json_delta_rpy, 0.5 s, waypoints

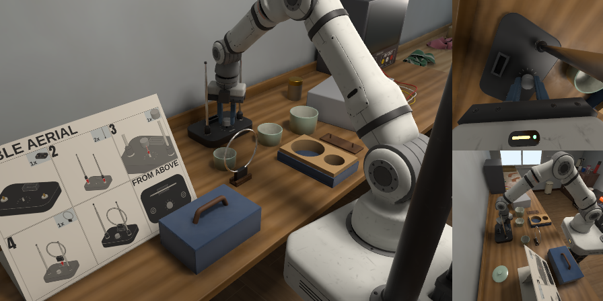R 670 -5 59, 1 0 -100, -72 -69 -1, 27. Camera -292 651 652, 71 -48 -52, -56 -83 0

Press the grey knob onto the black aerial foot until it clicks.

{"arm": {"position": {"x": 0.0, "y": 0.0, "z": -6.0}, "grip": 0.00}}
